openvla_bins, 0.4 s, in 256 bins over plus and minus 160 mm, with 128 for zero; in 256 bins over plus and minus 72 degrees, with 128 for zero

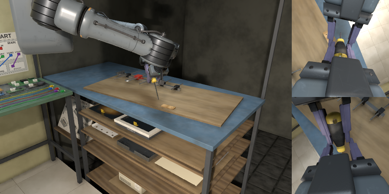R 44 -99 1301, -22 40 89, 95 -12 29, 50. L 37 -125 1311, 21 93 -30, -95 12 -30, 33. Base. Camera 568, 0 -93 -38

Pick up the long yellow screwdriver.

136 114 96 128 128 128 137 124 121 143 128 116 132 63 128 128 128
